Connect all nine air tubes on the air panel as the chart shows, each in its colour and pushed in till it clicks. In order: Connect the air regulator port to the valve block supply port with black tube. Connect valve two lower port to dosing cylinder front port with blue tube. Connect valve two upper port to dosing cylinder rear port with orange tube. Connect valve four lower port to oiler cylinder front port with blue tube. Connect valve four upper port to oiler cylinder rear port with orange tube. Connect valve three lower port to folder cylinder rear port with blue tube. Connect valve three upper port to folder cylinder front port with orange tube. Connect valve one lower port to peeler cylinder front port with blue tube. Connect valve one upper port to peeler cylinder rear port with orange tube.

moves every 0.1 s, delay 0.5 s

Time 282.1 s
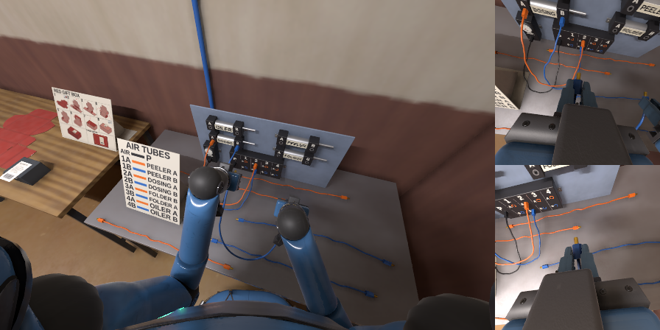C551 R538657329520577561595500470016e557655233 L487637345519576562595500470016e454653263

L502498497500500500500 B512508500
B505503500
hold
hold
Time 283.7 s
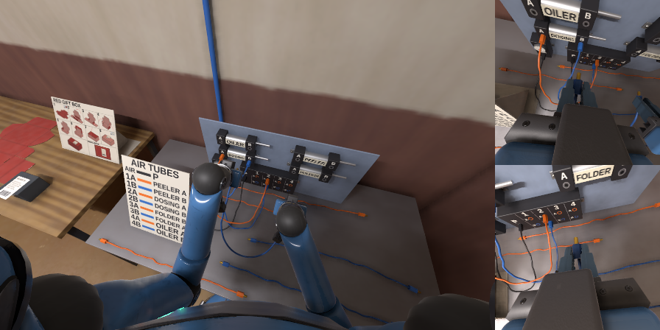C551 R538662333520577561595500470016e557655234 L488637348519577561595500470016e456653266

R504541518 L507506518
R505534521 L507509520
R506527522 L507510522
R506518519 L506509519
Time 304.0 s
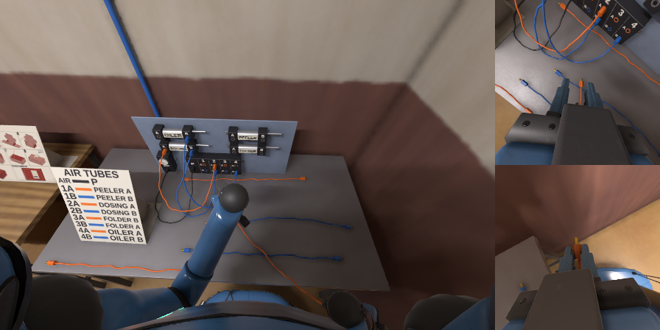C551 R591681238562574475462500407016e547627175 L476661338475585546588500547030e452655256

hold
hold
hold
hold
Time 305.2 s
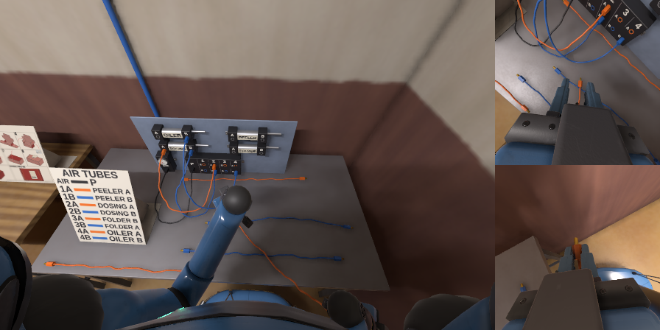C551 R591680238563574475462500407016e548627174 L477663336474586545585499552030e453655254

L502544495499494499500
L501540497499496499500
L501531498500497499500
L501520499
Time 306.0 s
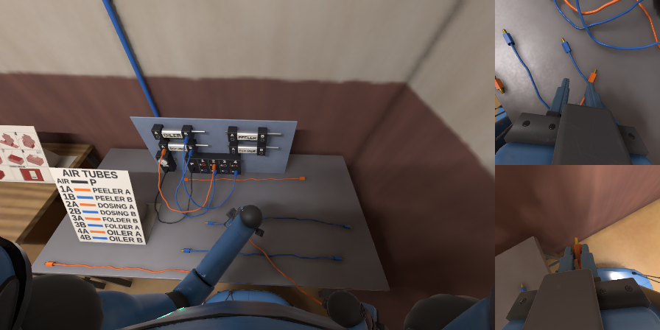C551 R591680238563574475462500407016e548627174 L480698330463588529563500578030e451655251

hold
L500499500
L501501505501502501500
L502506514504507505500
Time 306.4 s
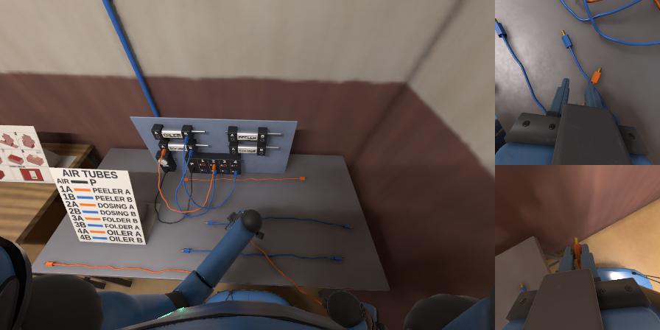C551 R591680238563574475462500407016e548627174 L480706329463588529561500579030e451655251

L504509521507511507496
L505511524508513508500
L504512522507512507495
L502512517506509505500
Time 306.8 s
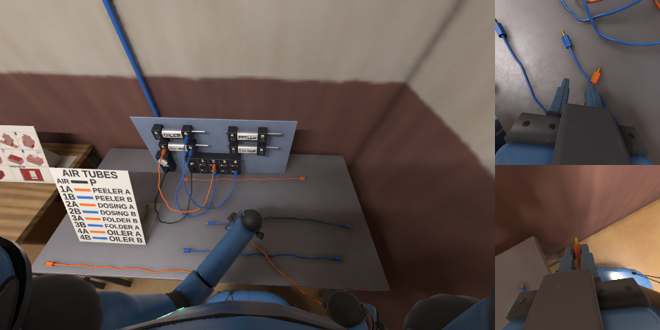C551 R591680238563574475462500407016e548627174 L480706329463588529561500579030e451655251

L501513510504506503500
L500514504
L501513503
L502509503
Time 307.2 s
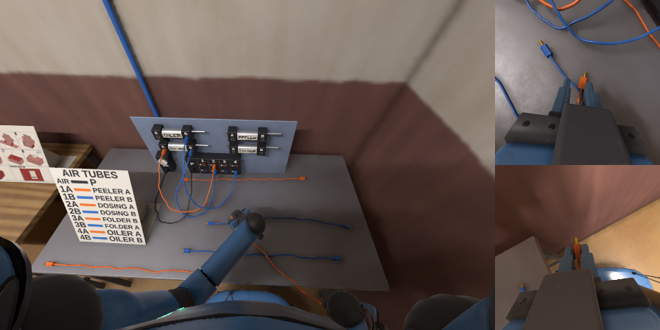C551 R591680238563574475462500407016e548627174 L482710339460580544573500568025e453655253

L505504504
L507501505
L507500506
L507500506
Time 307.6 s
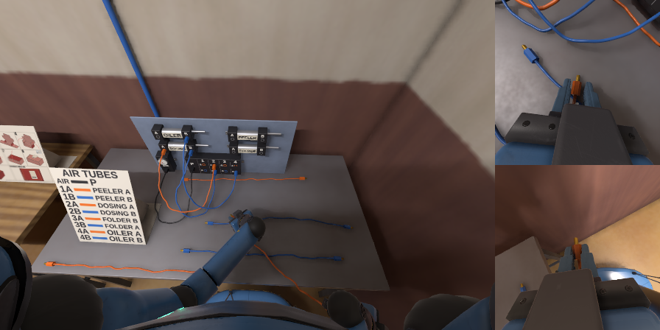C551 R591680238563574475462500407016e548627174 L483716343460577550578500562025e454655254

L505501504
L501504500
L499504499
hold
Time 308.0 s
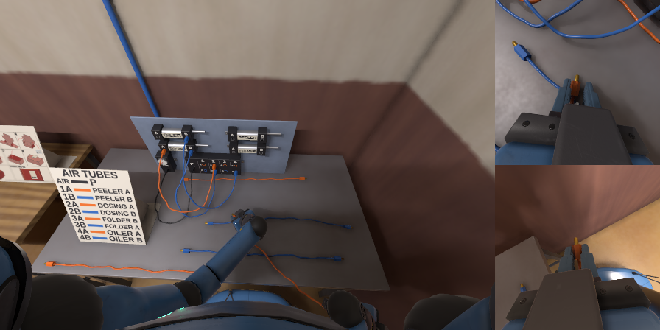C551 R591680238563574475462500407016e548627174 L485718345460577550578500562025e457654257

L499502499500500500475
hold
hold
hold
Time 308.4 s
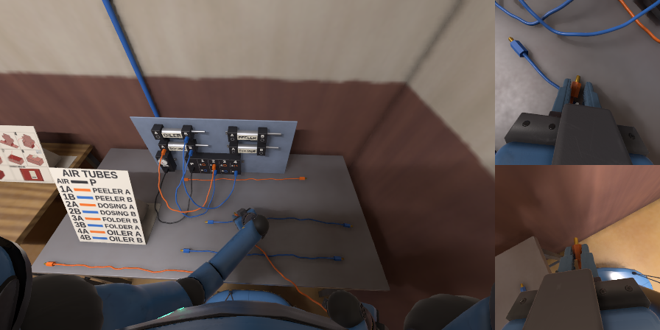C551 R591680238563574475462500407016e548627174 L486719346460577550578500562025e458654259

L499501500
hold
hold
hold
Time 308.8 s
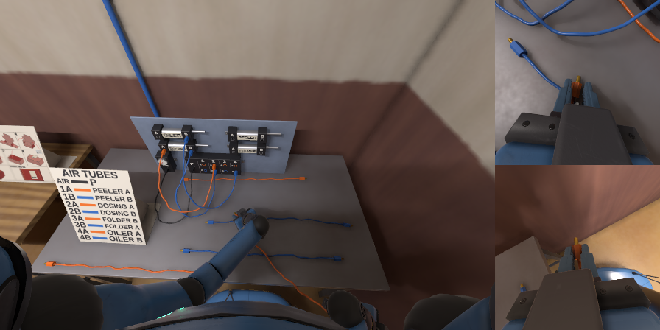C551 R591681238563574475462500407016e548627174 L486719346460576550578500562023e458654259

L499501500500500500510
hold
hold
hold
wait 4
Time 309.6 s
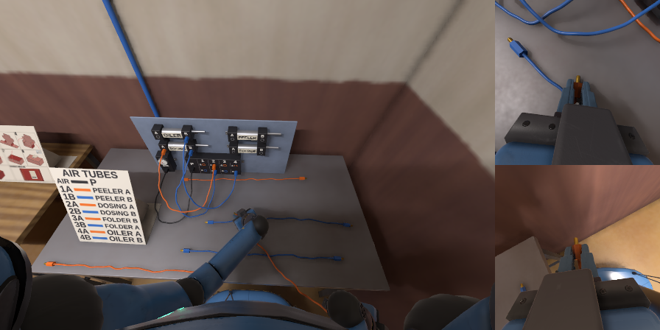C551 R591680238563574475462500407016e548627174 L486720346460577550578500562016e458654259

L500498500
L499489499499500499500
L499479498498500498504
L498474493494500495500
L496474488490500492506
L496479488490500492500
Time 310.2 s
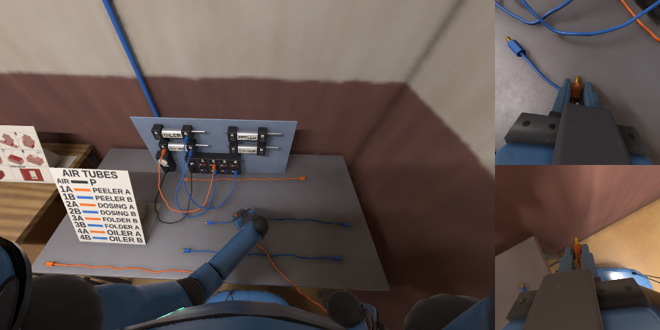C551 R591680238563574475462500407016e548627174 L486720346460577550578500562025e458654259

L497486491492500494500
L499493496
hold
hold
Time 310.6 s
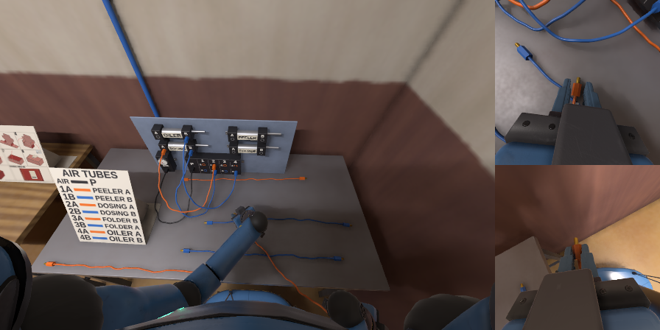C551 R591680238563574475462500407016e548627174 L486712344463581547578500562026e456654256

hold
L502508504505500504496
L505515508510501508493
L506517508510501508500
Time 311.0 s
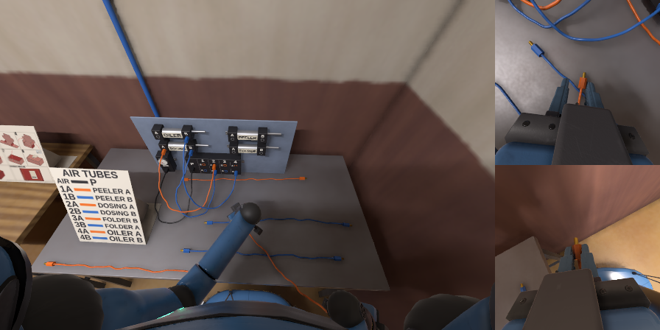C551 R591680238563574475462500407016e548627174 L485705340471588537578500562032e453655255

L505517507508501507500
L502517505505500504500
L501515503502500501500
L501511503
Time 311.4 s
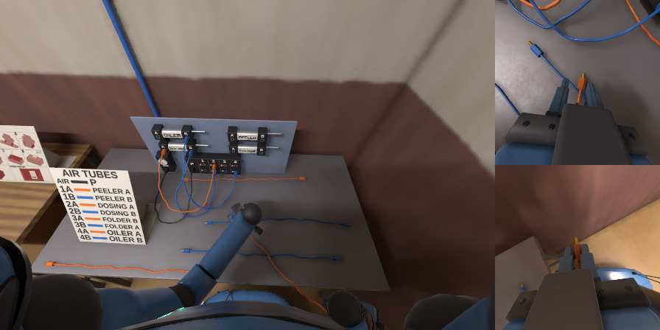C551 R591680238563574475462500407016e548627174 L485706341470588538578500562032e454655255

L502508503
L505505504
L507501505
L508499506
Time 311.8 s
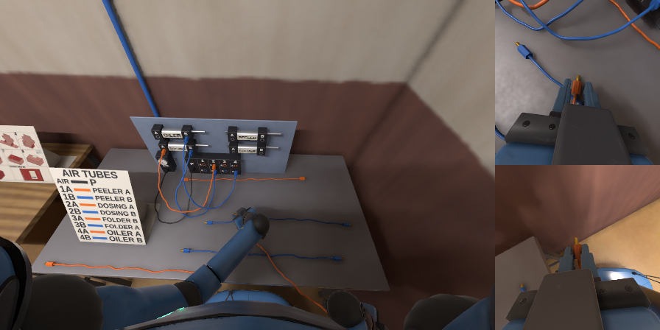C551 R591680238563574475462500407016e548627174 L487715344460577550579501562025e457654257

L507500505
L503503502
L499505499
L498504499
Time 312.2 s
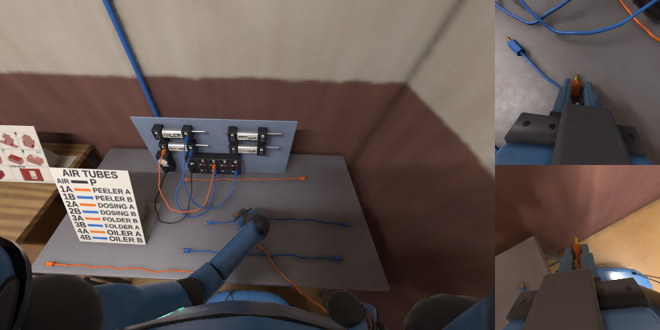C551 R591680238563574475462500407016e548627174 L488718346461577550579500562025e459654259

hold
hold
L500499500500500500475
hold
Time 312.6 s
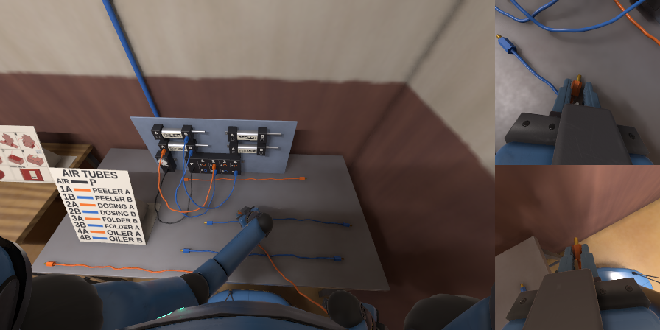C551 R591680238563574475462500407016e548627174 L491719348461577550579500561025e461653262

hold
hold
hold
L500500500
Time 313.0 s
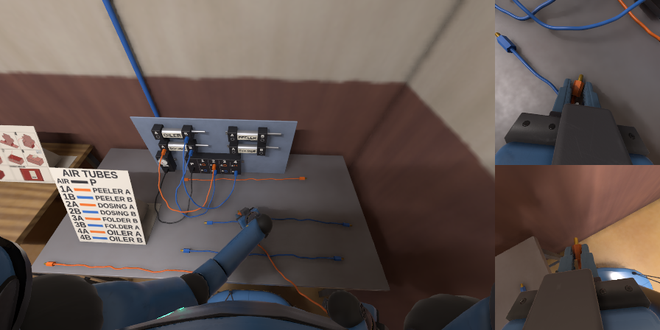C551 R591680238563574475462500407016e548627174 L490720348461577550579500561025e461653262

hold
hold
L500500500500500500511
hold
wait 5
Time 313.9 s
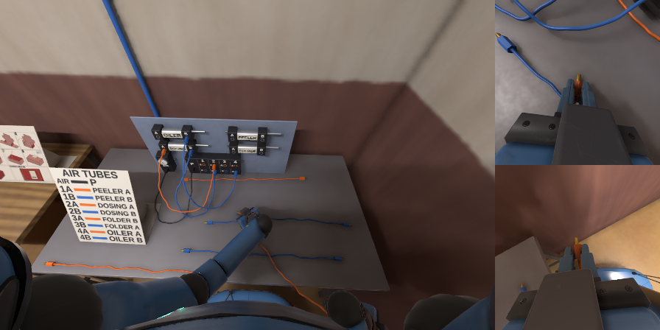C551 R591680238563574475462500407016e548627174 L490720348461577550579500561015e461653261

hold
L500495500
L500485499
L499478496497500497503
L497474491492500494500
L496476488489500493506
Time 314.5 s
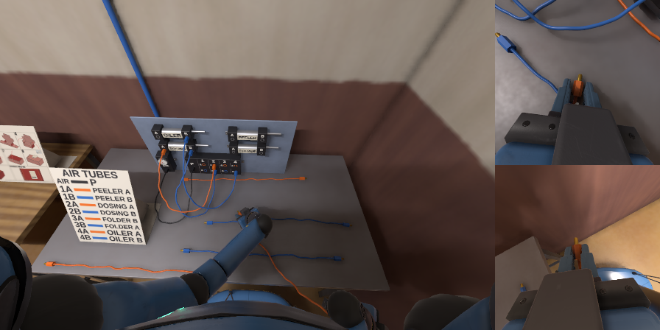C551 R591680238563574475462500407016e548627174 L490720348461577550579500561026e461653261

L497480489490500493500
L497488492493500495500
L499495497
hold
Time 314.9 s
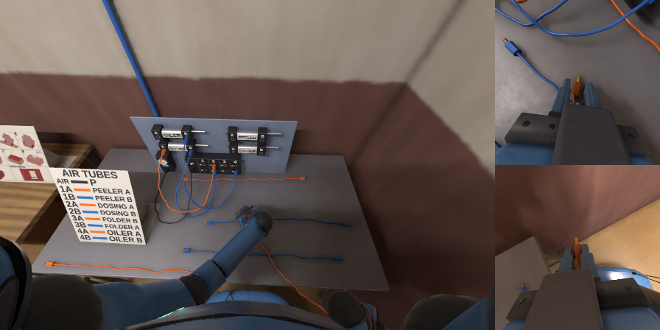C551 R591680238563574475462500407016e548627174 L490714347462579549579500561026e459653260

L501500500500500500500
L500500500
hold
hold
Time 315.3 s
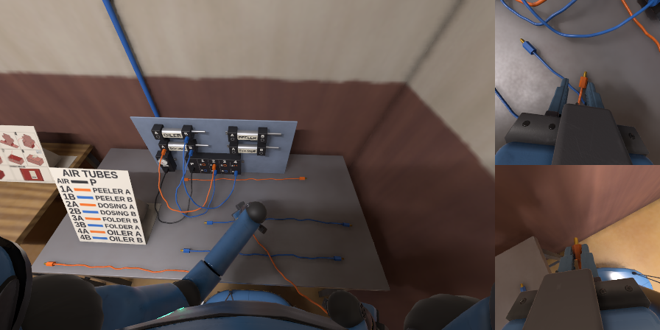C551 R591680238563574475462500407016e548627174 L489706343470587538579500561032e456654258

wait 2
L500491499
L500481498
L499472497
L499465496
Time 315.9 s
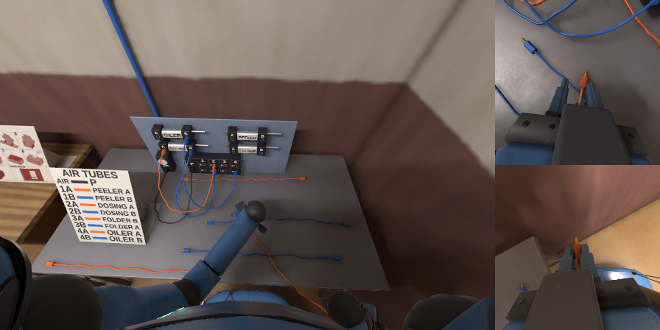C551 R591680238563574475462500407016e548627174 L489705342471588537579500561032e456654258

L500460496501501501500
L500458496
L499460495501501501500
L499464496501501501500
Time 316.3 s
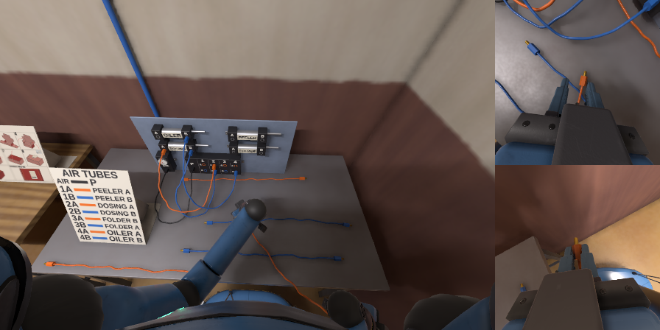C551 R591680238563574475462500407016e548627174 L489701342471588537579500561032e456654257

L500472497502501502500
L500481498502501502500
L500491499
hold
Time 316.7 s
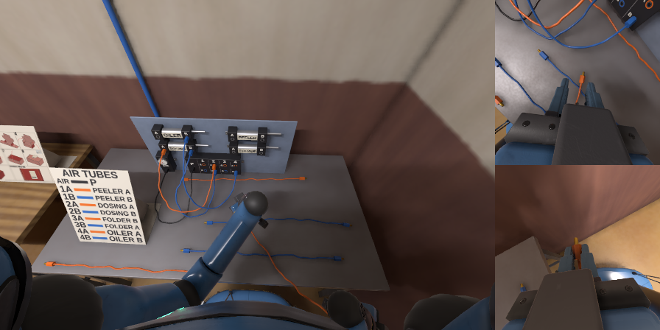C551 R591680238563574475462500407016e548627174 L488682340471588539580500560032e457654258

hold
hold
R501500502 B499500498
R501500506500499500500 B497501496
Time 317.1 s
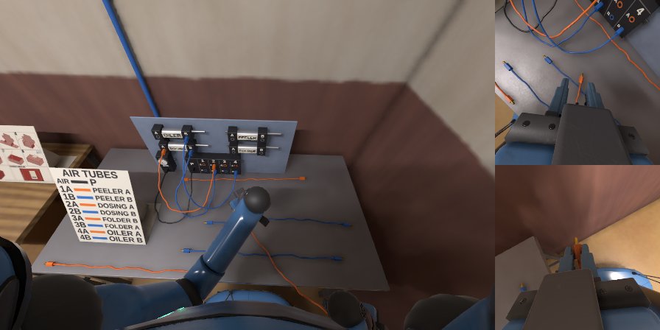C551 R591680238563574475462500407016e548627174 L488671338470586541581500558032e458654259

R502500509500498500500 B496503494
R503499511500498500500 B495504491
R503499514500498500500 B493505488
R503500517500497500500 B491506486
R504500520501496500500 B490507484
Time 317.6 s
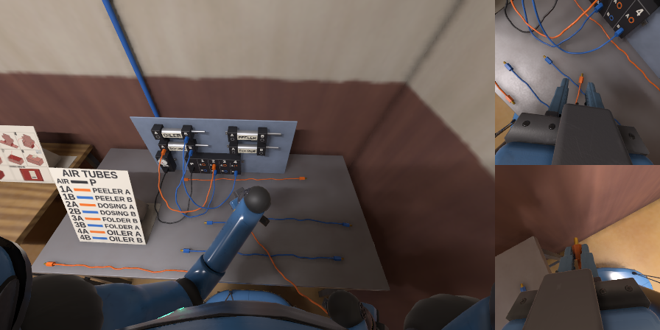C551 R591680238563574475462500407016e547627174 L488671338470586541581500558032e458654259

R505499522501496500500 B490508482
R505499524500496500500 B489508480
R504499526500496500500 B488508479
R503500527500496500500 B487509479
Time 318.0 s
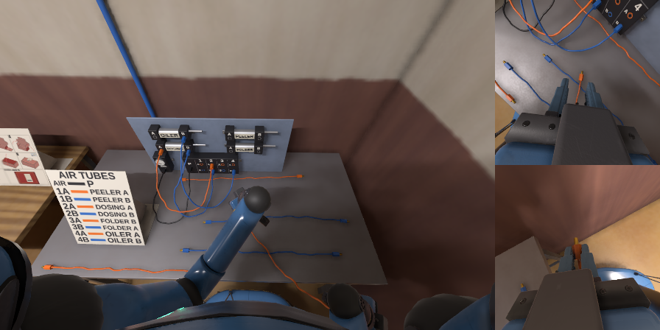C551 R593680243563574476465500406016e546631178 L488671338470586541581500558032e458654259

R503500527500495500500 B488510479
R503499527500495500500 B488509479
R502499526500496500500 B488509479
R502500526500496500500 B488508479
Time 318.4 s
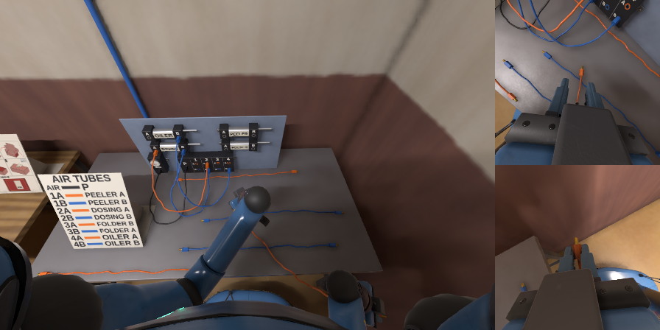C551 R595680253564574480471500404016e546637186 L488671338470586541581500558032e458654259

R502500525500496500500 B488508480
R502500523500496500500 B489507482
R501500520500497500500 B490507484
R500499517501497500500 B492506486
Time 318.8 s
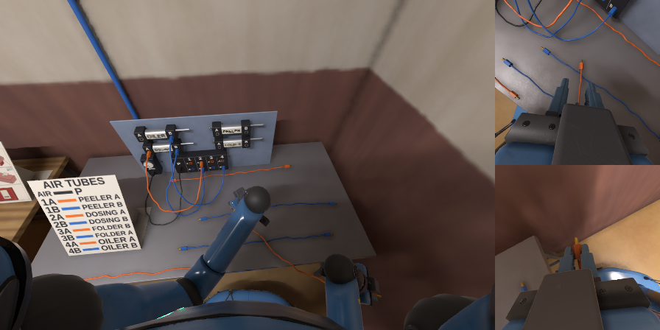C551 R596680266566574485477500403016e548644196 L488671338470586541581500558032e458654259

R500500515501497500500 B493505488
R500500512500498500500 B495504490
R500500509 B496503493
R500500505500499500500 B497502496
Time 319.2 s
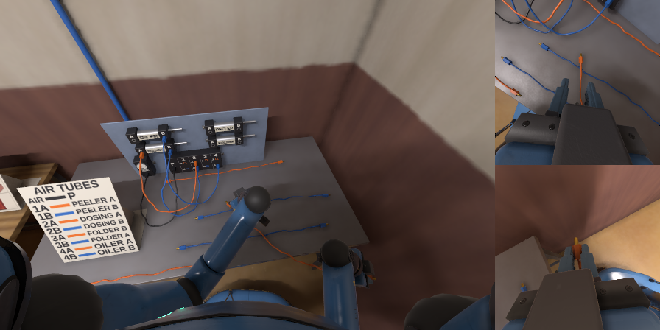C551 R597681276567574488483500401016e550649205 L488671338470586541581500558032e458654259

hold
hold
hold
R500498500
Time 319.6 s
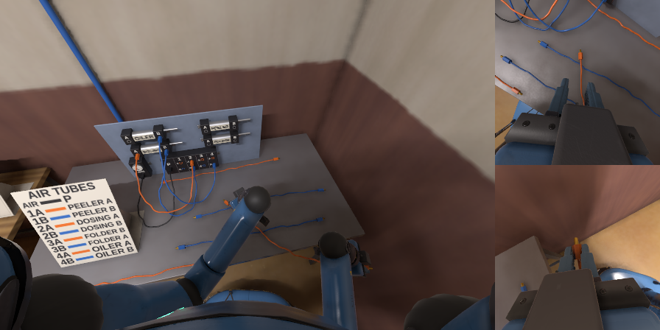C551 R597680283567574492487500401016e551651210 L488671338470586541581500558032e459654259

R500489500 L500500501500499500500
R501479500500500499500 L501501502500497500500
R504472501500500498500 L502505507500492499500
R508470502499500497500 L503510511499486499500
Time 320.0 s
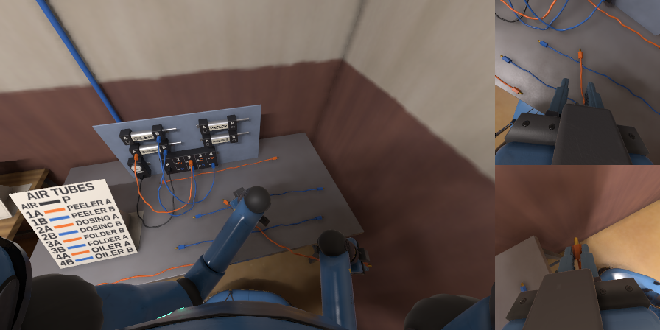C551 R597680284567574492488500401016e551651211 L488671338470586541581500558032e458654259

R511474502499501495500 L504519514499484499500
R514479503499501494500 L505528515499484499500
R516484503499501494500 L505537513499484498500
R516487503499500494500 L505543511499486498500
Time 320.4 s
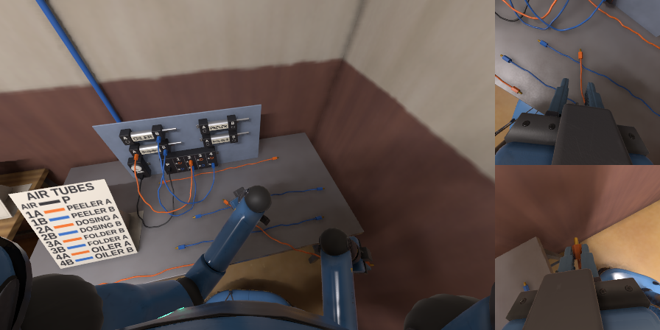C551 R597677284567574492488500401016e551651211 L488671338470586541580500559032e459653260

R515492503499500494500 L503545507499489499500
R514495503499500495500 L502543505500492499500
R511497502500500496500 L502534503500495499500
R507499501500500498500 L501523501500497499500
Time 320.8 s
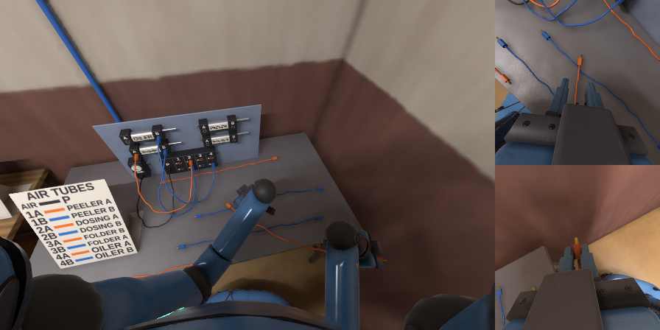C551 R602664285572569491487500401016e551653217 L490680344462587531564500577032e464651267

R504499501 L500511500
R501499500
hold
hold
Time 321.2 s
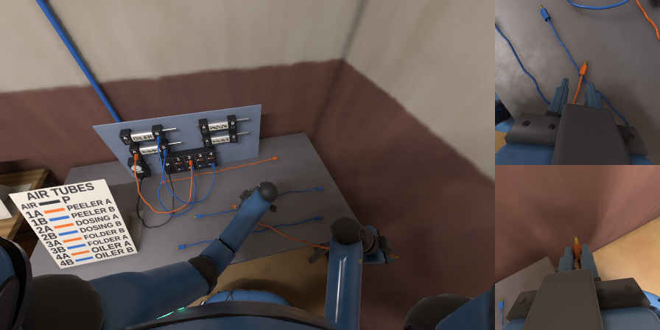C551 R608661287577563490487500401016e550653220 L492697348458588523550501587032e467649272

R500500500
hold
L498502504501502502500
L494507509504505506500
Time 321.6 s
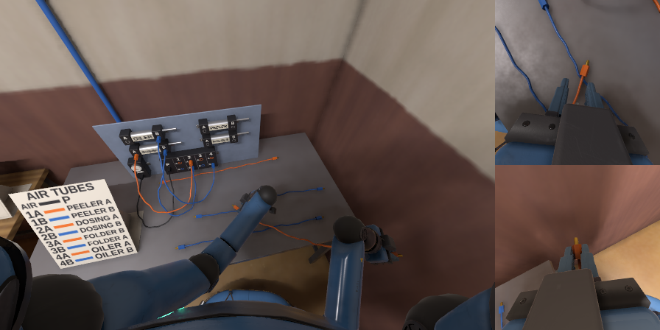C551 R611660287578561490487500401016e549654221 L492706349458588521546500589032e468648273

L490511513506508509500
L489513515506509510500
L490513513505508508500
L493513509504505505500
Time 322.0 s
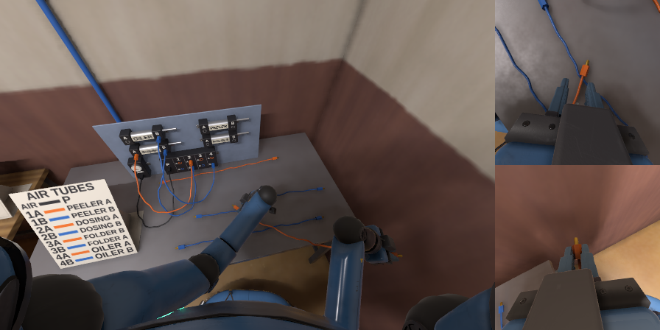C551 R611660287578561490487500401016e549654221 L492706349458588522547500588032e468648273

L496513504503503503500
L498513502
L499513500
L499512500
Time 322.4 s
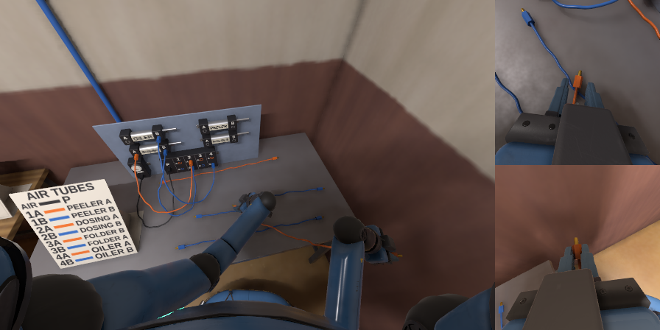C551 R611660287578561490487500401016e549654221 L487711355450580534556500583032e468648273

L499509500
hold
hold
L500503501500500500468
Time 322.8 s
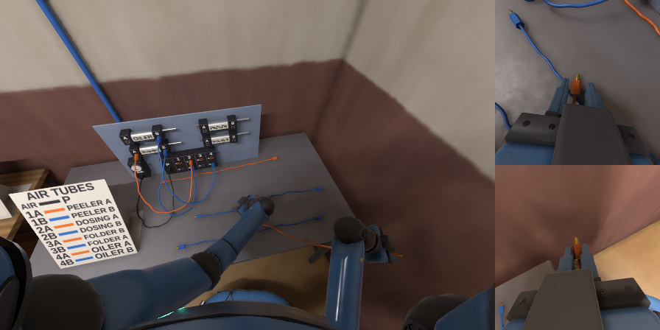C551 R611660287578561490487500401016e549654221 L486716357448577538560500580032e469648274

hold
hold
hold
hold
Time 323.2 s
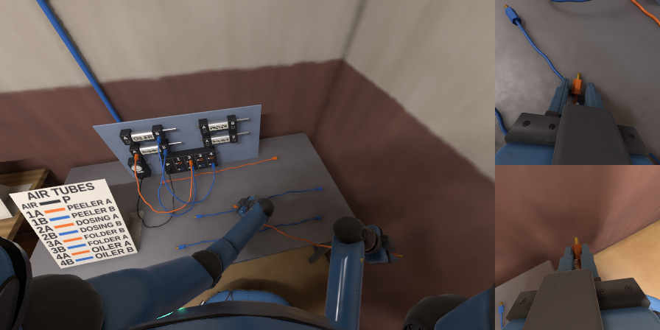C551 R611660287578561490487500401016e549654221 L486719357448576539560500580032e470647276

hold
hold
hold
L500503500499500499510
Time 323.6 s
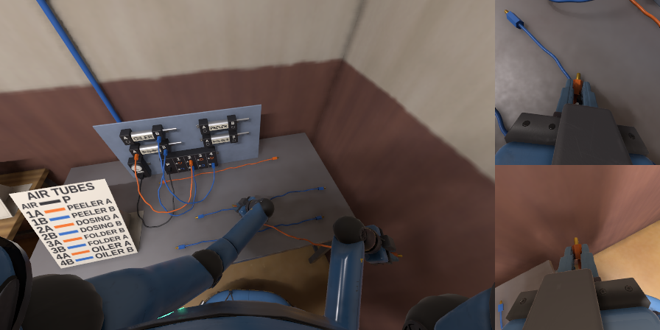C551 R611660287578561490487500401016e549654221 L486719357448576539560500580017e470647276

hold
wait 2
L499502500
hold
hold
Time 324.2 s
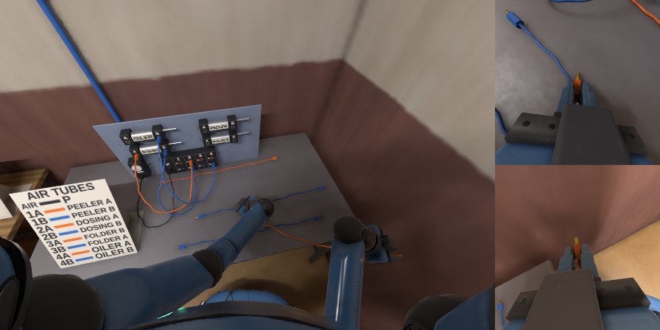C551 R611660287578561490487500401016e550654221 L486719357448576538559501580016e470647276

hold
L500499500
L500491500
L501482500500500499503
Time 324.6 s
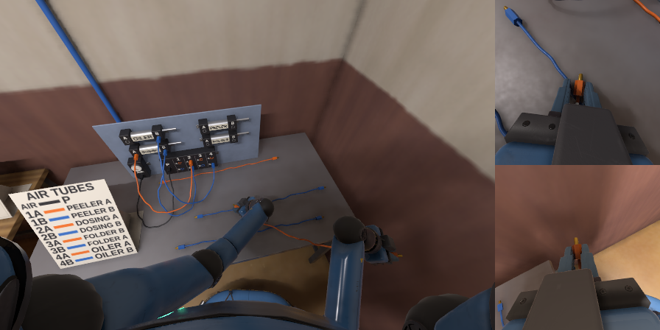C551 R611660287578561490487500401016e549654221 L486720357448577538560501580027e470647275

L503476498497500495500
L505474496493500490506
L505477496492500489500
L504483497493500491500
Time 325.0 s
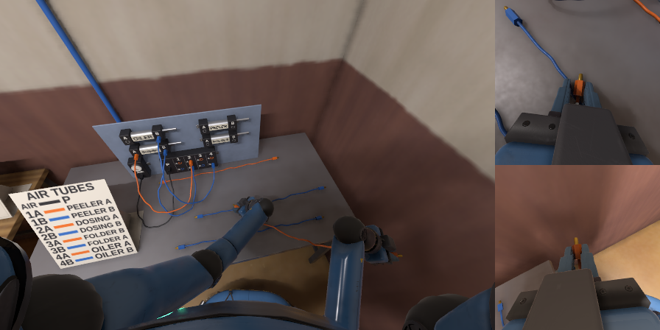C551 R611660287578561490487500401016e549654221 L485719357448577538560500580026e470647275

L503491498496500495500
hold
hold
L500507501503499504500
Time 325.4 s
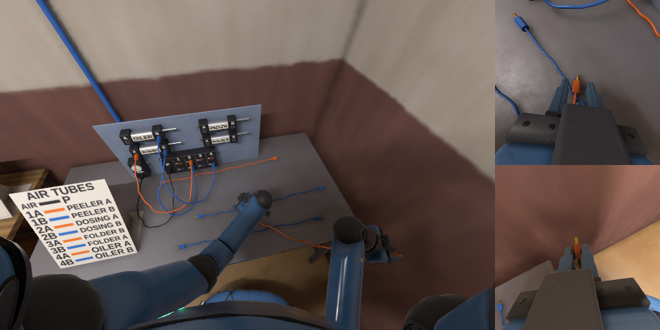C551 R611660287578561490487500401016e549654221 L487709356457584533560499580032e466649273

L499515502506498509500
L498520503507498510500
L499520503506498510500
L499517502504499507500
